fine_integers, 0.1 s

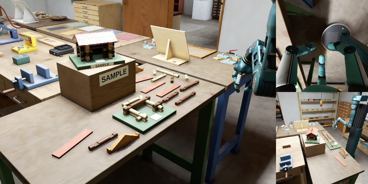R 256 -253 95, 0 0 -100, -88 48 0, 38, tips 0 -28 152, 23 14 152, -23 13 152. Base. Camera -161 979 648, 61 -66 -44, -73 -68 1
25608,-25266,9514,-16082,26959,-20,3774,0,-2764,15210,2341,1351,15237,-2325,1342,15238,0,0,0

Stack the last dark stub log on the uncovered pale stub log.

25724,-25217,9490,-16090,26976,-16,3790,0,-2772,15209,2332,1389,15232,-2317,1380,15234,2278,2,14
